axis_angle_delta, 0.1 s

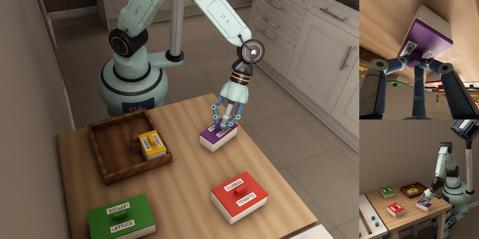R 415 234 72, 31 -38 -87, 87 48 10, 7, tips 0 -22 146, 5 3 145, -6 3 146. Base. Camera 1048 -93 744, -71 20 -68, 27 96 0

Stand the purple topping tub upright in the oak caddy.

position: 0.0 -0.1 0.9; gripper: 0.9; thumb: 0.0 1.5 -0.7; index: -1.9 -1.1 -1.4; middle: 1.9 -1.1 -1.4
base: 0.0 0.0 0.0
